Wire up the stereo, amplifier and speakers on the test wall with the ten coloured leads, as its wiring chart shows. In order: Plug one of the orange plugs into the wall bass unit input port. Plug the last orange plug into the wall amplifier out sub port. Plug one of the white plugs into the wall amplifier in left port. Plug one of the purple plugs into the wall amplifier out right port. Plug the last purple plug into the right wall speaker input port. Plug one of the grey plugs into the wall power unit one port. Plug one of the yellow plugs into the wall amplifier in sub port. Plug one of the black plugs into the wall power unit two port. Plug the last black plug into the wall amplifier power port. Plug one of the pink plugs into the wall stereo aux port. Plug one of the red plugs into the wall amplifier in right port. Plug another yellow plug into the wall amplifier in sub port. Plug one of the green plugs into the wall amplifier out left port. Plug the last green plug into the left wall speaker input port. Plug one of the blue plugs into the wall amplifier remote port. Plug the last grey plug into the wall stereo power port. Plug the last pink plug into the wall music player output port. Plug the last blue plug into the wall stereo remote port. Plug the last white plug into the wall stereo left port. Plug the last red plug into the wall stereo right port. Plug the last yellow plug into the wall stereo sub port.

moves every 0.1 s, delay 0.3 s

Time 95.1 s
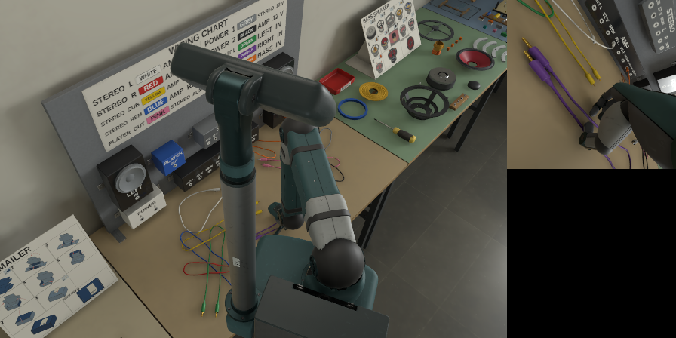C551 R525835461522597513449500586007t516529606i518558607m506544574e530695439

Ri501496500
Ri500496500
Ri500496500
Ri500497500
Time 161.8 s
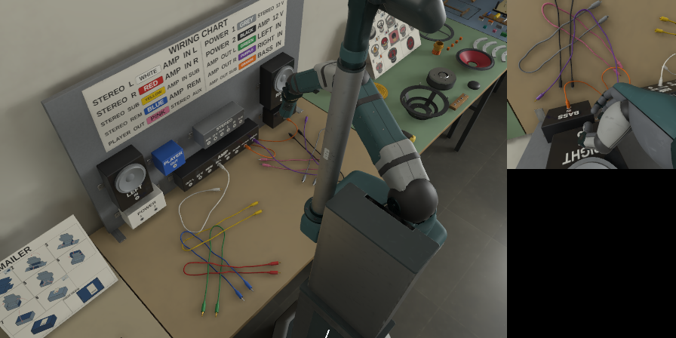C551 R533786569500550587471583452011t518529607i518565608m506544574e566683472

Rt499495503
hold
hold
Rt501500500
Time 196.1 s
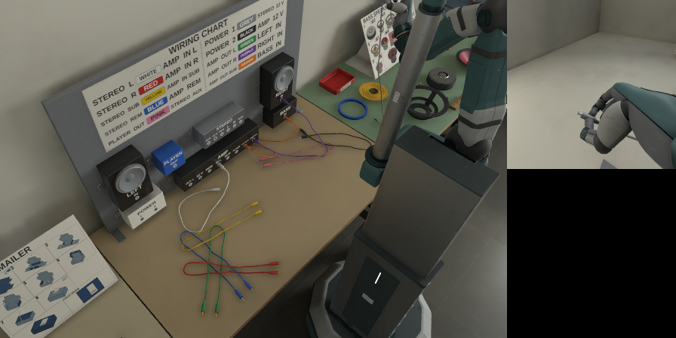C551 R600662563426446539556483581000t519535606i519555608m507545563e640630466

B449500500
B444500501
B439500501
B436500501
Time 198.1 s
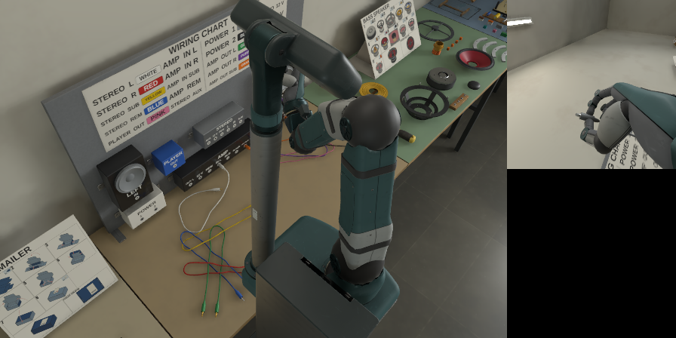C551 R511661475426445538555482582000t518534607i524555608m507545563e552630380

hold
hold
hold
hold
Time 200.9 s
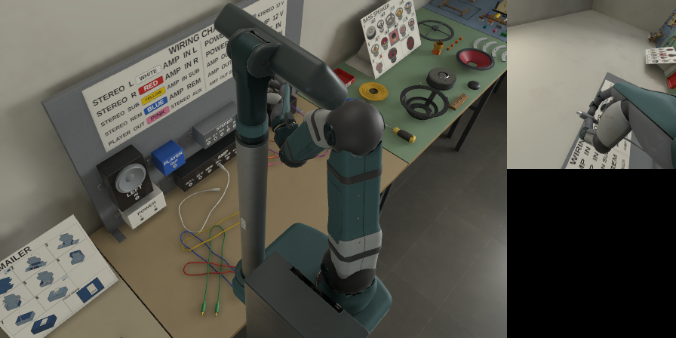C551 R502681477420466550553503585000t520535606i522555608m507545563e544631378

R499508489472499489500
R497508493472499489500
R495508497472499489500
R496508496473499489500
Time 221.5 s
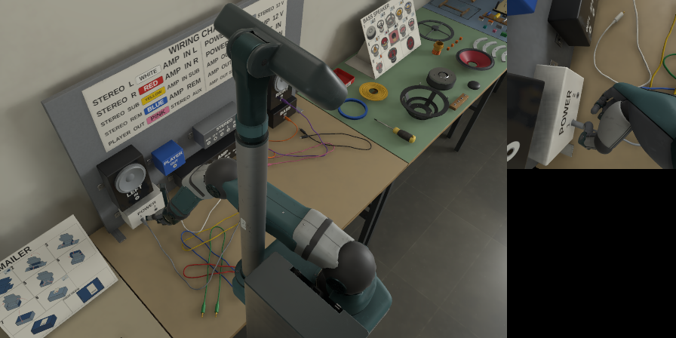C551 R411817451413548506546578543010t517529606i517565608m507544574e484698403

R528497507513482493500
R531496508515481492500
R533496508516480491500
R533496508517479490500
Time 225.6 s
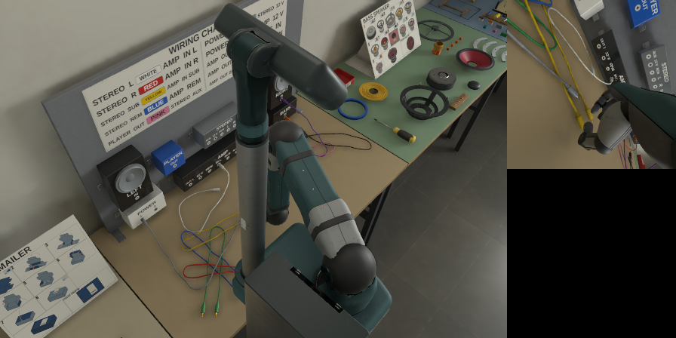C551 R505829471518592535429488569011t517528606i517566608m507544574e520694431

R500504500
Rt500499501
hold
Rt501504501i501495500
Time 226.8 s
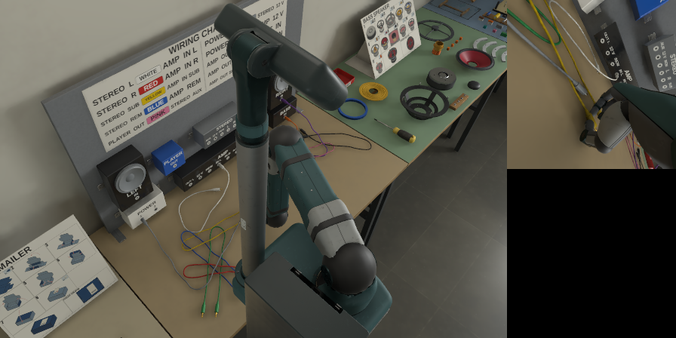C551 R505834471517593532431488571003t517533606i518558608m507544574e520699432

R500502500502497497500t501499499m500500497
R500502500503493494500t501501499i500497499
R500501500503492492500m500500498
R500501499503491492500
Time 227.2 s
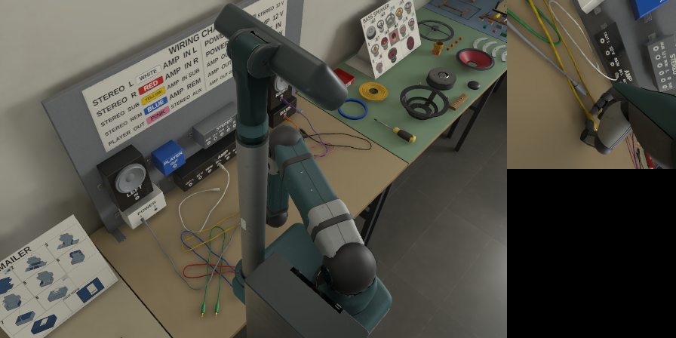C551 R505834471517593532430489571002t517533606i518557608m507544573e520699432

R500501499503491492500
R500501499503491492500
R500501499504491492500
R500501499504492493500
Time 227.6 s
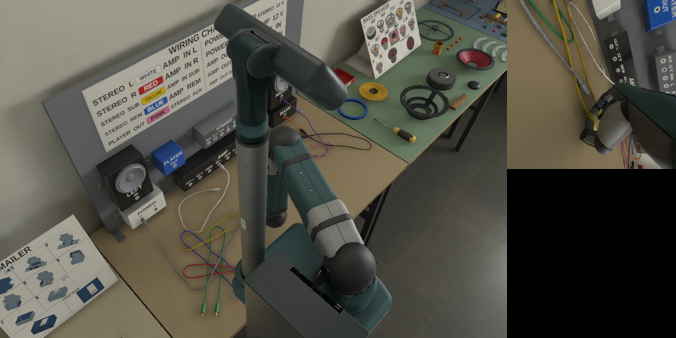C551 R505834471523589539421494561002t518534606i518557608m507544570e519699431

R501501499502495496500
hold
hold
hold
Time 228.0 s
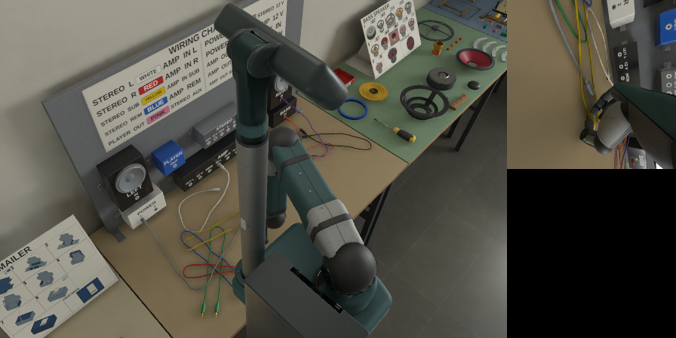C551 R505834471527584546414500551002t518534606i519557608m507544570e519699431

Rt500502499
Rt500506498i501494498m500500499
R501499500t500510496i502490495m500500497
R501496500t500511494i502489494
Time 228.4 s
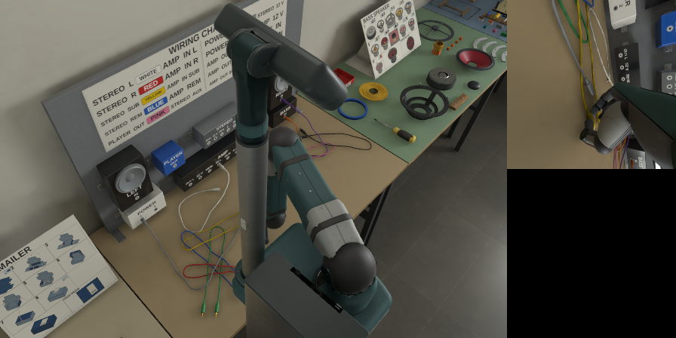C551 R505834471527584547414500551002t518534606i519557608m507544570e519699431

R500493500t501510495i502490495m500500497
R500490499t501507497i501493497m500500497
R500486500t501505497i501494497m500500497
R500484500m500500497
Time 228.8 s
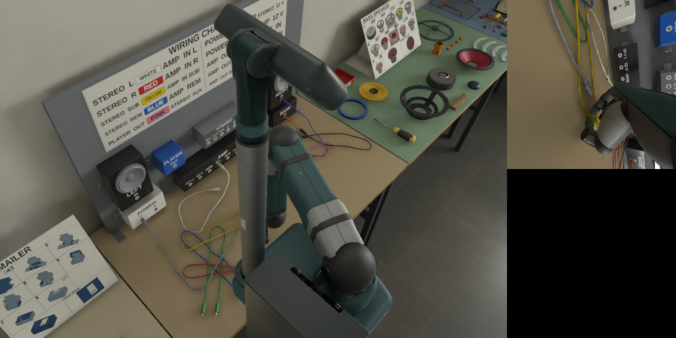C551 R505833471528584546414500551001t517534606i519556608m507544567e519699431

R500483500m500501498
R501484500t500506497
R501488501
R501491500500500500500
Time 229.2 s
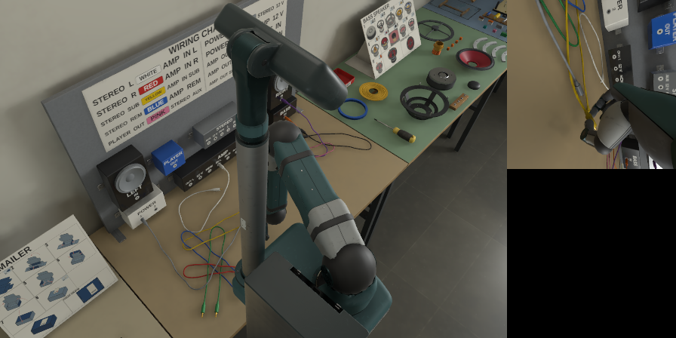C551 R505827471527584547414500551001t518534606i519556608m507544564e519693430

hold
hold
hold
R493492496504496500500
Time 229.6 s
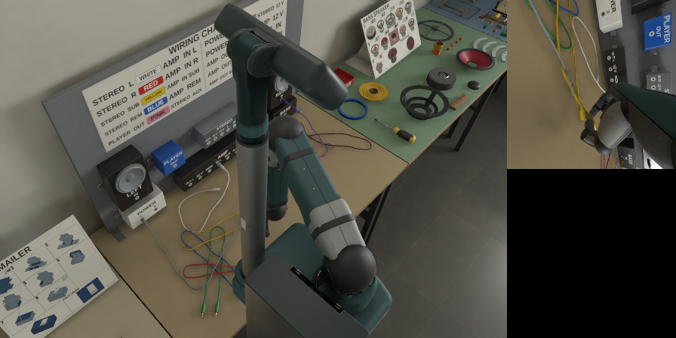C551 R505822471528584547414500551001t517534606i519556608m507545563e520688429

R486484490508493500500
R480479485510490499500
R476475482512488499500t501507496i501493496
R473470480514487500500t501508496i502492496
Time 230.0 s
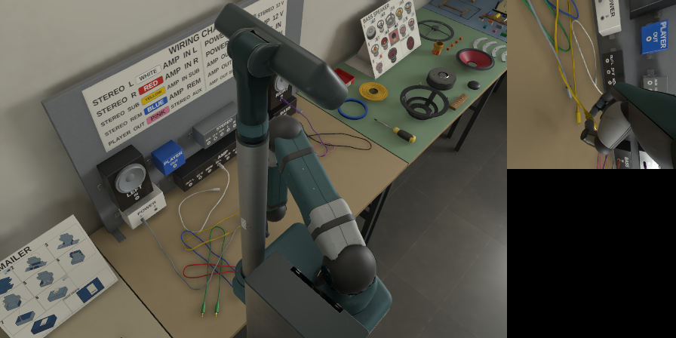C551 R503819470526582551412498547001t517534606i519556608m507545563e519687428

R469467477517485500500t501509495i502491495
R466464476519484500500t501510494i502490494
R465463475519484501500t501511494i501489494
R465460476519485501500t502512493i502489493
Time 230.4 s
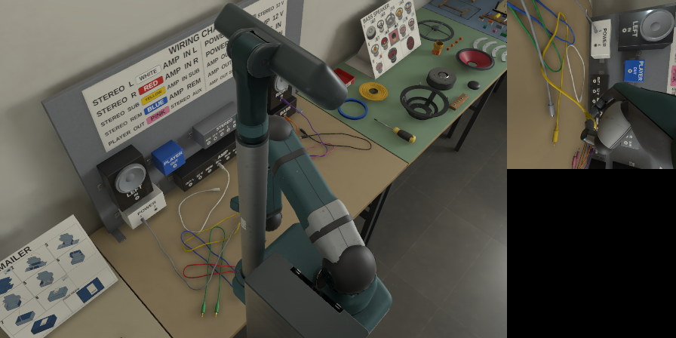C551 R492807463515570570405492529001t517534606i519556608m507545563e512682423

R467458478520486502500
R470455481520488503500
R472453483519490503500
R474451486519491503500
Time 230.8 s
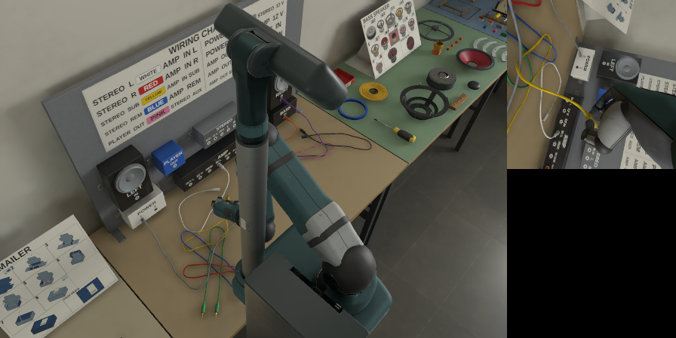C551 R476789453497547588401487504001t517534606i518556608m507545563e503677414

R475449487519492504500
R475449488519493505500
R475449488519494505500
R476449489519495505500
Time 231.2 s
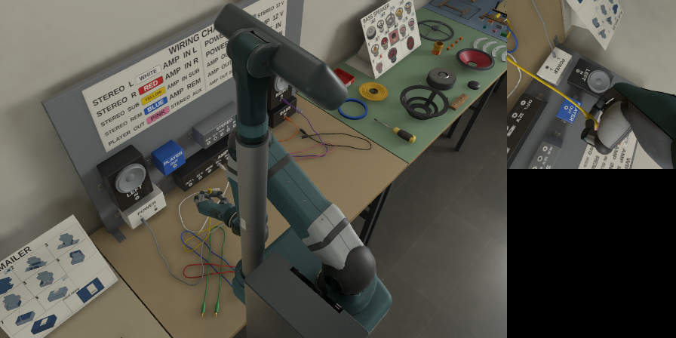C551 R464767447482520596402484485000t517535606i519556608m507545563e499669405

R479448490518497505500
R485445495514499504500
R493444501510500503500
R502442506507502503500
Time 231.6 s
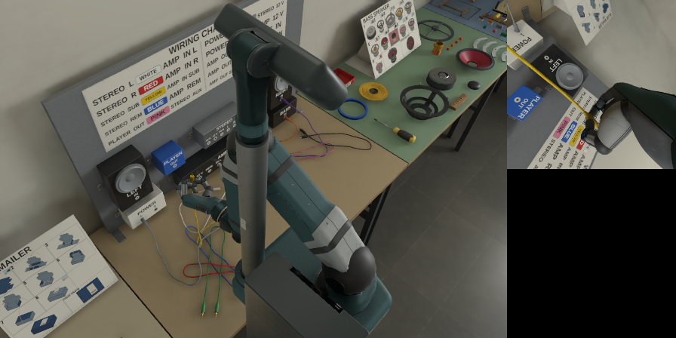C551 R453743442474492596405483473000t517535606i519556608m507545563e500661396

R508442510505503502500
R510443512504504501500
R510443511504504502500
R509445509506503506500t501508496i501492495
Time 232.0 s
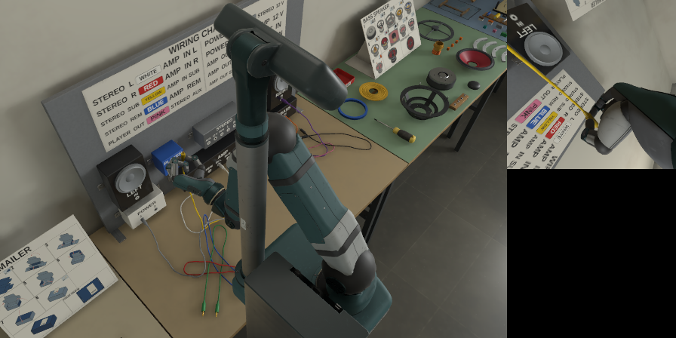C551 R451718443476477595405483472000t517535606i519556608m507545563e509647387

R507447508508502509500t501505498i501495497m500500499
R503451505510501511500
R501455503512501513500
R500460501512500513500t501506497i501493496
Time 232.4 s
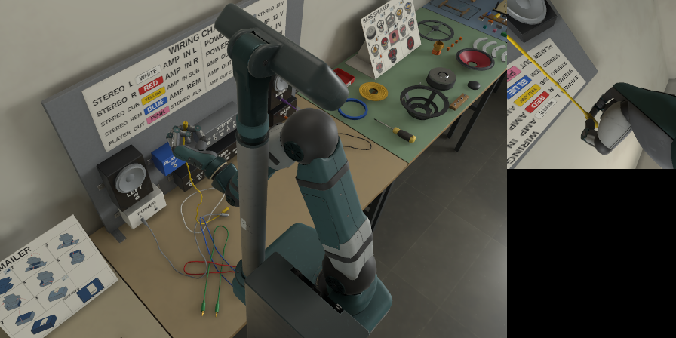C551 R456693447483469593405479476001t517535606i519556608m507545563e525635377

R499465501510500512500t501507497
R499470500509500511500t501506497
R500475500508500509500t501505497i501495497
R499480500507500507500
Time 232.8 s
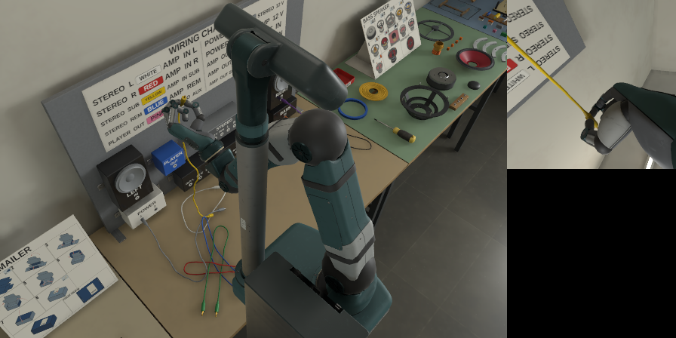C551 R456673448491452587410466472001t517535606i519556608m507545562e529633375

R500484500505500506500
R503491501502501503500
R508497503500502499500
R513499506498503498500
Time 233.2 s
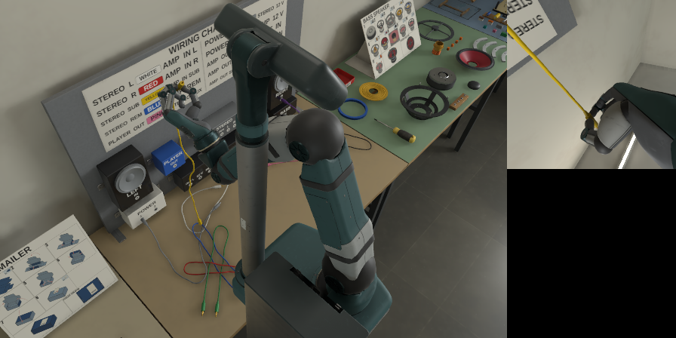C551 R456662448498442581415458468001t518535606i519556608m507545562e528634375

R516500508497504497500
R521500511496505496500
R526500513495506495500
R531499515494507494500
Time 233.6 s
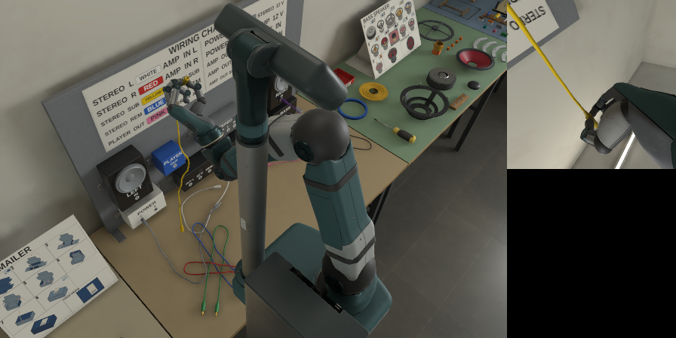C551 R460661450500442582414459471001t518535606i519556608m507545562e530633375

R534499517493508494500t500506497i501493496m500500501
R535500519493508494500t501507497i502492496
R536500519493509495500t501508496i502491495
R536499519492509495500t501510495i502490494
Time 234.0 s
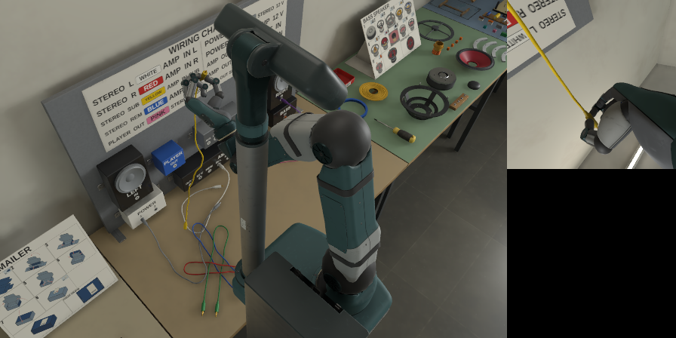C551 R472661456504449586408465483001t518535606i519556608m507545562e538630370

R536499519491509495500t501511495i501489494
R537499519492509495500t501511494
R536499519492509495500i502489493
R532500517492508496500
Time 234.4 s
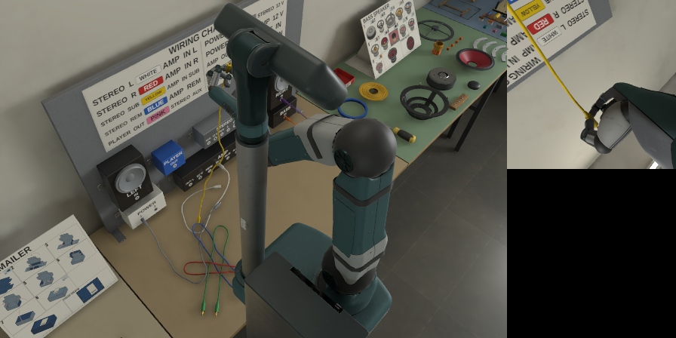C551 R487661464511458590404472498001t517535606i519556608m507545563e546628363

R528499515493507497500
R524499512494506498500
R520499510495505498500
R515500508496504498500t503509496i495492495
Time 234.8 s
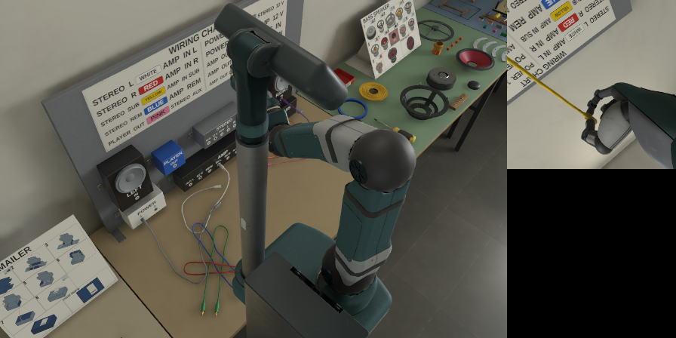C551 R501661472520467592403479513000t516535605i525554608m507545563e552627356

R511500506498503499500t504508496i495493495m500500499
Rt504504499i496495497
R502500501499501500500t503504498i500495497
hold
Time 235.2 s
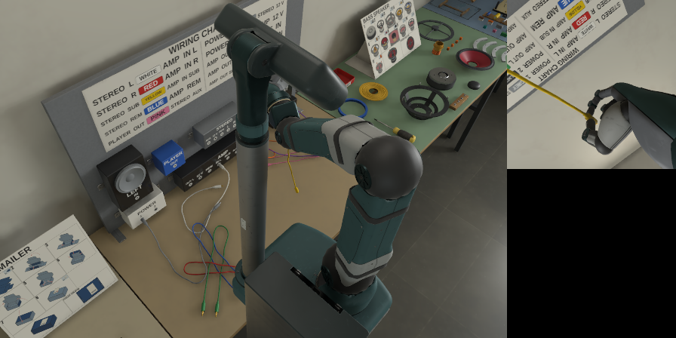C551 R509661476525472593404483521000t516535605i521555608m507545563e553627353

hold
hold
B502500500
B510500500
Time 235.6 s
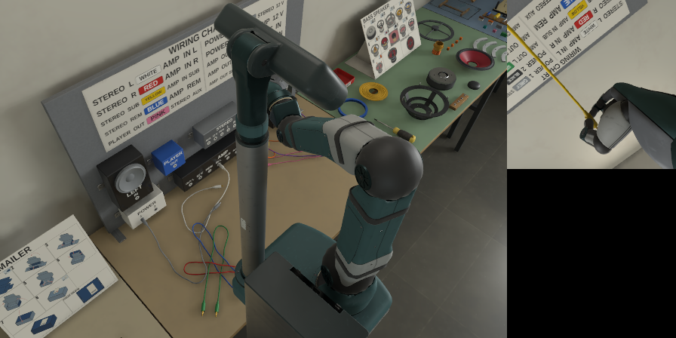C551 R510661476526473593404483522001t519534606i519556608m507545562e553627352

B524500499
B537500499
B548500499
R502500501500500500500 B555500498
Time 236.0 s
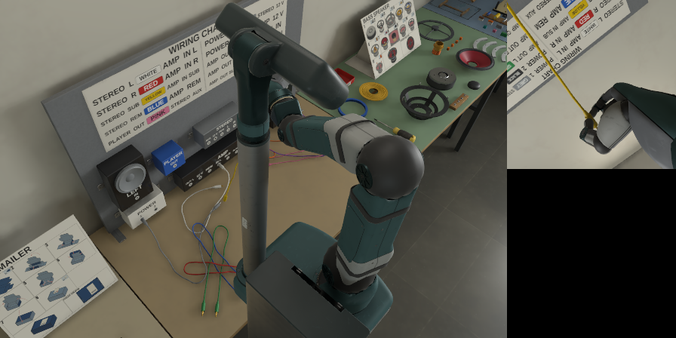C551 R511661477526473593404484522001t519534606i519556608m507545562e555627354

B559500498
B559500498
B557500498
B551500499
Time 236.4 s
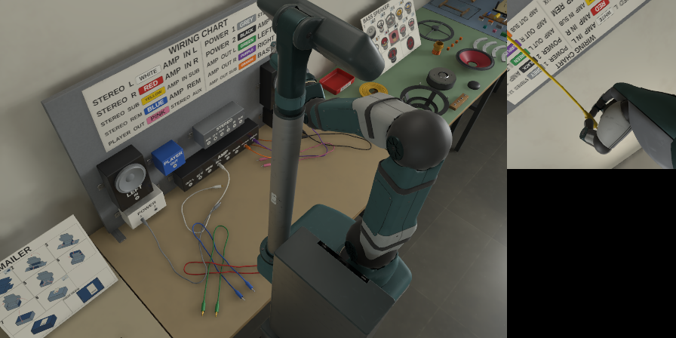C551 R528661494526473593404483522001t519534606i519556608m507545562e569627367

B541500499
B529500499
B515500499
R498499498
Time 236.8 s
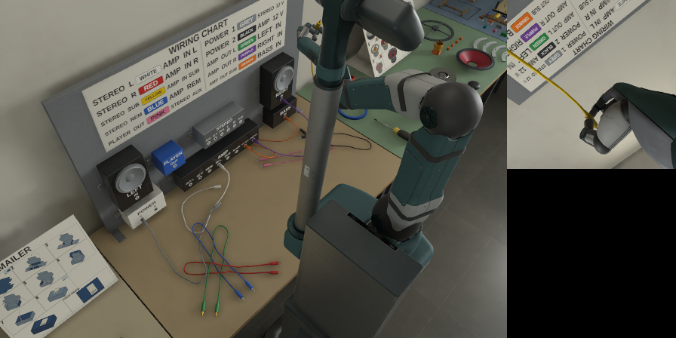C551 R546662511527473593404483523001t519534606i519556608m507545562e586627385

Rt499505497
hold
hold
hold
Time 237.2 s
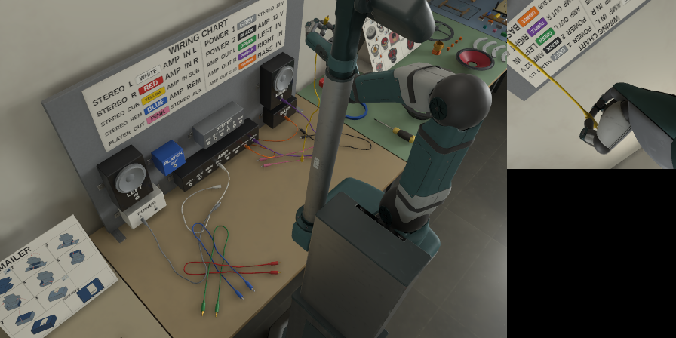C551 R550661514527473593404484523001t519534606i519556608m507545562e592627390

hold
hold
R500508500
R501516500
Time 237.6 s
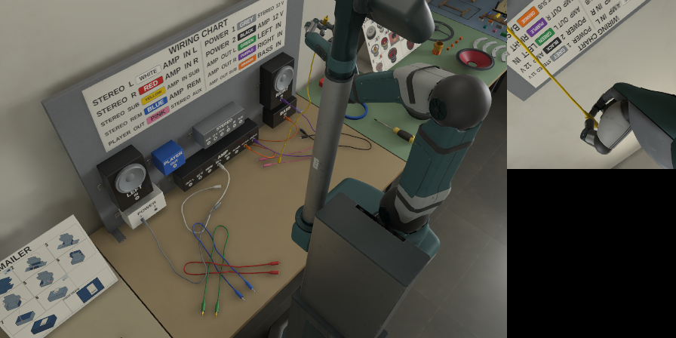C551 R550661514527473593404483523001t518535606i519556608m507545562e592627390

R500517500
R500514500
R500512500
R501511500
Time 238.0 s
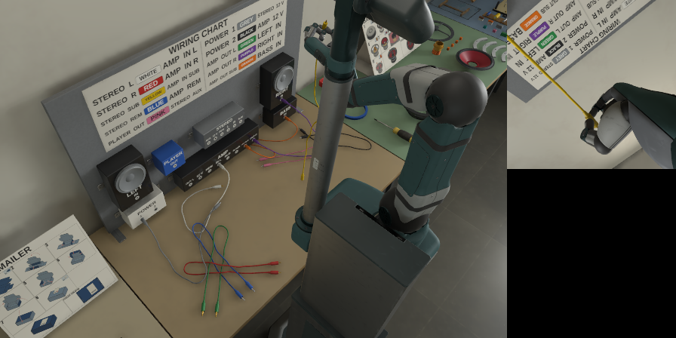C551 R549666514527473593404484523001t518535606i519556608m507545562e591627392

R500511500
R500511500
R500513500
R500514500499500500500
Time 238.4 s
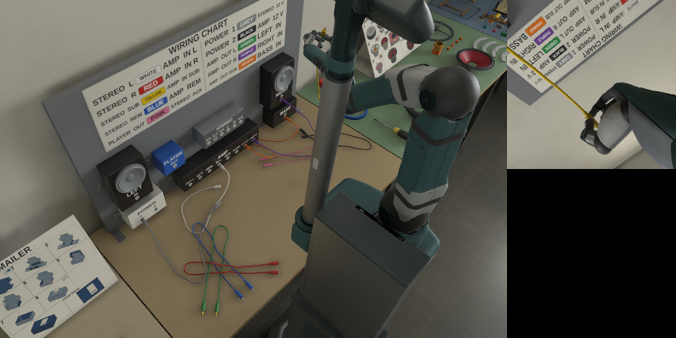C551 R549671514527473593404483523001t518535606i519556608m507545562e589627396

R499513498496500498500
R497510495492499496500
R495510492488498495500
R493513490485498494500i501494497
